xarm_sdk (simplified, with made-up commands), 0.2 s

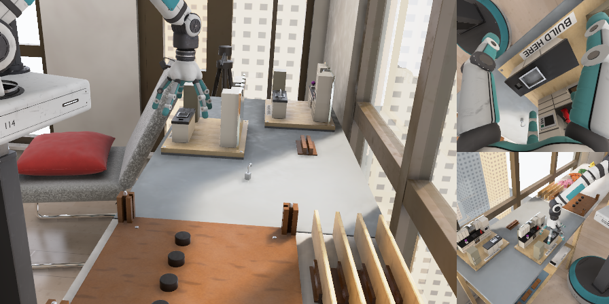R 264 532 110, -2 -3 -100, 96 29 -2, 158, tips 0 -91 147, 108 -35 133, 52 72 147, -53 73 147, -109 -36 133. Base. Camera 885 -704 518, -33 87 -37, 93 37 4
arm.set_servo_cartesian([264.0, 531.7, 109.9, -178.6, 1.6, 106.6])
arm.set_gripper_position(850)
arm.move_thumb(0.0, -90.9, 146.5)
arm.move_index(107.7, -34.9, 133.1)
arm.move_middle(52.5, 72.1, 146.9)
arm.move_ring(-53.2, 73.2, 146.9)
arm.move_little(-108.9, -35.7, 132.8)
base.move(0.0, 0.0, 0.0)

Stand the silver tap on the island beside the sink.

arm.set_servo_cartesian([264.3, 530.5, 109.9, -178.6, 1.6, 106.9])
arm.set_gripper_position(848)
arm.move_thumb(0.0, -86.4, 146.6)
arm.move_index(112.7, -36.6, 129.5)
arm.move_middle(51.8, 71.5, 146.8)
arm.move_ring(-52.2, 71.8, 146.9)
arm.move_little(-112.2, -36.9, 129.3)
base.move(-0.1, 0.1, 0.0)
